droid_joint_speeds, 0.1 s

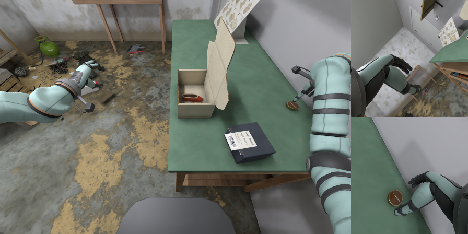R joints 44 41 15 82 42 -121 88, 572 -542 896, 3 -1 -100, 44 -90 2, 72, tips 13 -3 105, 18 82 106, 3 81 105. L joints 108 93 -119 127 -12 -52 143, 571 288 991, 70 -13 -71, -69 13 -71, 44, tips 12 -11 104, 18 -67 105, 4 -67 105. Torso joints 192. Base. Head 1 44. Camera 173 1 1300, 58 1 -82, 1 -100 0

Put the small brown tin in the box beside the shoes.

[0.11, 0.00, 0.03, -0.22, -0.04, -0.06, 0.08, 0.11, 0.000, 0.000, 0.000, 0.000, 0.000, 0.000, 0.000, 0.000, 0.000, 0.00, 0.00, 0.00, 0.00, 0.00, 0.00, 0.00, 0.45, 0.000, 0.000, 0.000, 0.000, 0.000, 0.000, 0.000, 0.000, 0.000, 0.000, 0.000, 0.000, 0.00, 0.00, 0.00]
